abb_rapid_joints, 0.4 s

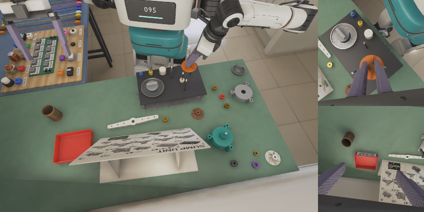R joints 151 75 -112 117 -72 91 -154, 418 -321 1124, 46 14 -88, -30 95 0, 128. L joints 108 72 -80 135 -54 88 -34, 271 185 1010, -8 -34 -94, -98 20 1, 18. Torso joints 303. Base. Camera 769 166 1572, -43 -11 -90, -18 98 -3
T_ROB_R: MoveAbsJ [151.1,75.0,-111.8,116.6,-71.7,90.5,-154.4], vmax, fine, tool0;
T_ROB_R: g_MoveTo 128.0;
T_ROB_L: MoveAbsJ [108.4,71.8,-80.2,134.6,-54.2,88.2,-33.6], vmax, fine, tool0;
T_ROB_L: g_MoveTo 17.9;
Set_torso [303.3];
Set_base [0.0,0.0,0.0];

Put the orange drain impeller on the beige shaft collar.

T_ROB_R: MoveAbsJ [151.1,74.9,-111.7,116.4,-71.6,90.6,-154.5], vmax, fine, tool0;
T_ROB_L: MoveAbsJ [106.2,69.1,-83.4,136.7,-59.7,82.6,-29.9], vmax, fine, tool0;
T_ROB_L: g_MoveTo 0.2;
Set_torso [302.5];
Set_base [0.2,0.1,0.0];
